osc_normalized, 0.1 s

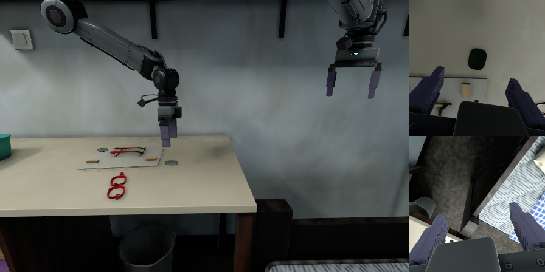R 567 -228 261, 0 0 -100, 0 -100 0, 94. L 228 225 97, 0 0 -100, -76 -65 0, 94. Base. Camera -181 -375 323, 67 69 -29, 71 -70 -1

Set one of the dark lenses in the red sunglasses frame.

[0.000, 0.000, 0.000, 0.000, 0.000, 0.000, -1.00, -0.002, 0.000, -0.032, 0.000, 0.000, 0.000, -1.00, 0.000, 0.000, 0.000]
